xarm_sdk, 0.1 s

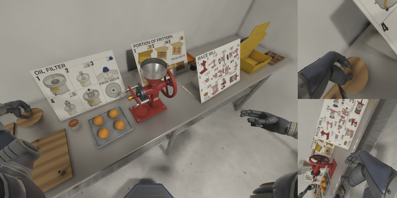R 421 -446 981, 13 99 -8, 84 -16 -53, 42, tips 15 18 124, 24 75 125, 6 76 125, -10 40 66, -21 39 59. L 496 677 879, 0 0 -100, -96 -26 0, 15, tips 16 -30 124, 24 -59 125, 5 -61 125, -10 -41 57, -22 -41 52. Base. Head 0 50. Camera 110 1 1477, 64 0 -77, 0 -100 0
right.set_servo_cartesian([421.0, -446.2, 981.3, -98.7, -57.9, -0.4])
right.set_gripper_position(376)
right.move_thumb(14.8, 18.0, 124.3)
right.move_index(23.6, 75.4, 125.2)
right.move_middle(6.2, 75.6, 125.0)
right.move_ring(-9.9, 40.1, 66.2)
right.move_little(-21.5, 39.5, 59.4)
left.set_servo_cartesian([495.9, 676.6, 878.6, -179.9, 0.1, -74.8])
left.set_gripper_position(133)
left.move_thumb(15.5, -30.1, 124.0)
left.move_index(23.7, -59.4, 125.2)
left.move_middle(5.1, -60.7, 124.9)
left.move_ring(-9.6, -41.1, 57.4)
left.move_little(-21.6, -41.0, 51.9)
base.move(0.0, 0.0, 0.0)
head.move(0.1, 49.9)

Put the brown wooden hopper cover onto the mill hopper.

right.set_servo_cartesian([420.7, -446.7, 981.2, -98.6, -57.9, -0.5])
right.move_thumb(15.0, 18.0, 124.3)
right.move_index(24.4, 75.3, 125.2)
right.move_ring(-10.0, 40.1, 65.6)
right.move_little(-20.9, 39.6, 58.9)
left.set_servo_cartesian([496.9, 672.9, 927.8, -180.0, 0.1, -74.8])
left.set_gripper_position(4)
left.move_thumb(16.5, -51.1, 116.9)
left.move_index(21.9, -50.0, 122.0)
left.move_middle(6.1, -48.7, 119.9)
left.move_ring(-10.6, -42.0, 56.6)
left.move_little(-21.3, -41.1, 51.8)
base.move(0.1, 0.0, 0.0)
